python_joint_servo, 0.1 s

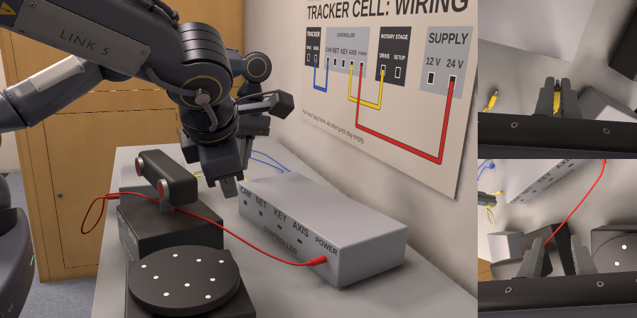R joints 12 20 18 99 12 45 0, 508 -119 203, 27 56 -78, -1 -81 -59, 34. L joints 9 60 28 43 -36 94 -49, 614 207 111, -18 -11 -98, -87 -45 21, 8. Torso joints 523. Base. Camera 383 -677 415, 24 92 -30, 97 -25 0
right.servo_j([0.203, 0.349, 0.306, 1.735, 0.204, 0.781, -0.008])
right.gripper.move(0.034)
left.servo_j([0.153, 1.046, 0.492, 0.758, -0.624, 1.633, -0.864])
left.gripper.move(0.008)
torso.move(0.523)
base.move(0.000, 0.000, 0.000)

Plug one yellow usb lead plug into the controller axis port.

right.servo_j([0.261, 0.481, 0.390, 1.737, 0.360, 0.593, -0.134])
left.servo_j([0.102, 1.084, 0.528, 0.710, -0.474, 1.682, -0.523])
left.gripper.move(0.000)
